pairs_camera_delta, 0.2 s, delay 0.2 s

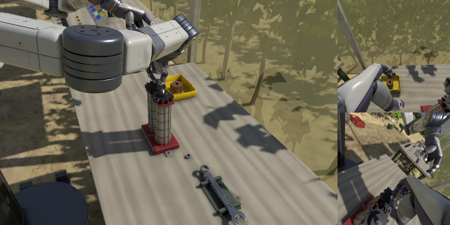R -41 -99 882, -1 80 60, -58 -49 65, 4, tips 18 32 106, 19 60 109, 7 44 65, -9 41 58, -21 40 53. L -92 -279 997, 35 93 15, -78 37 -50, 69, tips 15 -5 124, 24 -89 126, 6 -89 125, -10 -40 66, -21 -39 59. Base. Camera 677, 1 -79 -61

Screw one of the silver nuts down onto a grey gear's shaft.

R: position x=+0 y=+3 z=-2 rotation rx=-0.4 ry=+32.4 rz=+24.7 grip=-4 thumb thumb_x=+0 thumb_y=+6 thumb_z=-3 index index_x=+1 index_y=-9 index_z=-5 middle middle_x=+0 middle_y=+1 middle_z=-2 ring ring_x=+0 ring_y=+0 ring_z=-1 little little_x=+0 little_y=+1 little_z=-2 | L: position x=+0 y=+0 z=+0 rotation rx=+0.0 ry=+0.0 rz=+0.0 grip=-1 thumb thumb_x=+0 thumb_y=+0 thumb_z=+0 index index_x=+0 index_y=+0 index_z=+0 middle middle_x=+0 middle_y=-1 middle_z=+0 ring ring_x=+0 ring_y=+0 ring_z=+0 little little_x=+0 little_y=+0 little_z=-1 | base forward=+0 left=+0 turn_left=+0.0
